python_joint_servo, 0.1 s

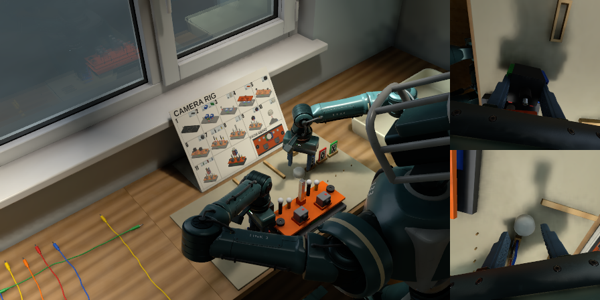R joints 89 26 -99 80 -90 81 -66, 528 -120 58, 0 0 -100, 87 50 0, 53. L joints 98 46 -112 117 87 -73 -27, 394 178 51, 0 0 -100, 99 -11 0, 46. Torso joints 300. Base. Camera -318 773 1188, 62 -43 -65, -61 -79 -5
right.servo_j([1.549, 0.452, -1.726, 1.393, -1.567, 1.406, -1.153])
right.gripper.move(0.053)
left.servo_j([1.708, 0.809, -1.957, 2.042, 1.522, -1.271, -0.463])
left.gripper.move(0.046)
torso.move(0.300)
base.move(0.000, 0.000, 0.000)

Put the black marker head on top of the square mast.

right.servo_j([1.548, 0.453, -1.726, 1.394, -1.567, 1.406, -1.153])
left.servo_j([1.785, 0.822, -1.894, 2.061, 1.621, -1.356, -0.639])
left.gripper.move(0.037)
